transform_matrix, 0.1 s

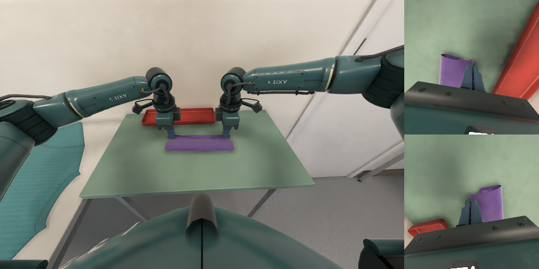R 484 -91 21, 0 -1 -100, -100 -2 0, 2. L 484 118 21, 1 -2 -100, 100 2 1, 2. Base. Head 0 45. Camera 111 0 389, 71 0 -70, 0 -100 0
right matrix: 0.024 -1.000 -0.004 0.484 -1.000 -0.024 -0.005 -0.091 0.005 0.004 -1.000 0.021; gripper: 0.002
left matrix: -0.025 1.000 0.006 0.484 1.000 0.025 -0.015 0.118 -0.015 0.006 -1.000 0.021; gripper: 0.002
base: 0.000 0.000 0.000
head: -0.001 0.781

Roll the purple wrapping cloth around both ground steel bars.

right matrix: 0.023 -1.000 -0.003 0.484 -1.000 -0.023 -0.006 -0.092 0.006 0.004 -1.000 0.023; gripper: 0.017
left matrix: -0.027 1.000 0.006 0.484 1.000 0.027 -0.015 0.117 -0.015 0.005 -1.000 0.023; gripper: 0.017
